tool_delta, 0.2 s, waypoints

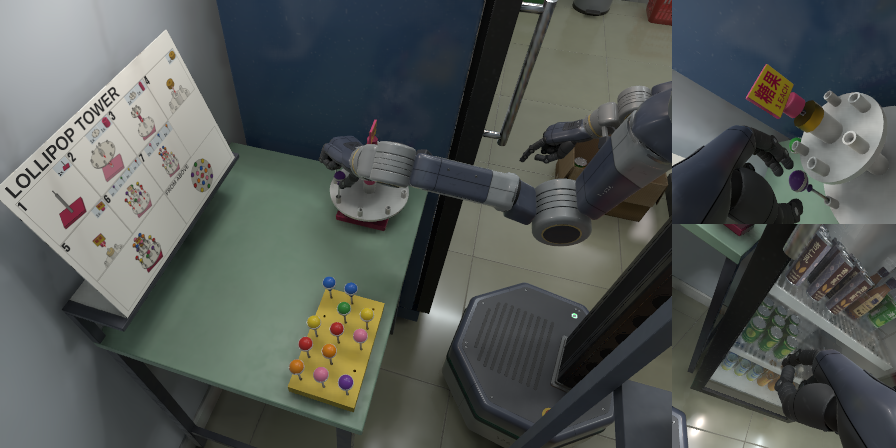R 539 842 878, 1 100 0, -87 1 49, 0, tips 33 78 95, 29 110 122, 6 40 64, -10 37 59, -22 38 55. L -2 708 712, -32 93 18, 33 28 -90, 33, tips 15 -22 124, 24 -71 125, 6 -71 126, -10 -41 65, -22 -39 59. Base. Camera 1652, -1 78 63, 100 1 0

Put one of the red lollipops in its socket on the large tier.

R500500500t500500500i499499500m500500500r500500500l500500500 L490510486498497491501t500500500i500500500m500500500r500500500l500500500 B500500500
